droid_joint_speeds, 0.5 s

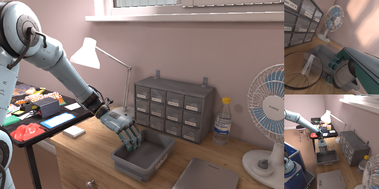R joints -69 -5 32 108 -55 76 142, 581 334 47, 30 -15 -94, 71 -63 32, 30, tips 18 31 148, 25 80 149, 5 79 149, -15 80 145, -33 83 130. Camera 490 -353 518, 18 92 -35, 98 -19 0

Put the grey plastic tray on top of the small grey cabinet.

[0.01, 0.01, 0.01, 0.00, -0.01, -0.01, 0.01, 0.80, -0.001, 0.009, -0.001, 0.000, -0.010, 0.000, 0.000, -0.010, 0.000, 0.000, -0.009, 0.000, 0.000, -0.011, 0.000]
